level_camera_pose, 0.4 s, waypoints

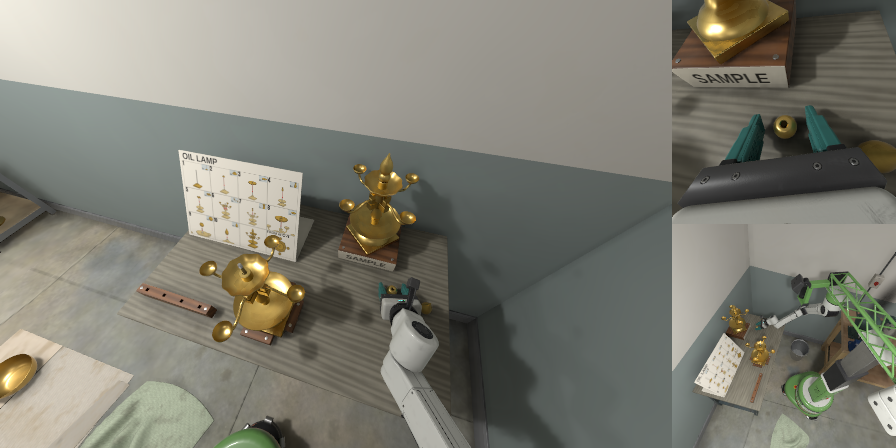R 171 657 263, 5 64 77, 100 -1 -6, 58. Base. Head 75 52. Camera 680, 0 79 62, 100 0 0
R543664316505564577600499494058 B500500500 E500500

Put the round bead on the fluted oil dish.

R543664316505564577600500494006 E499500
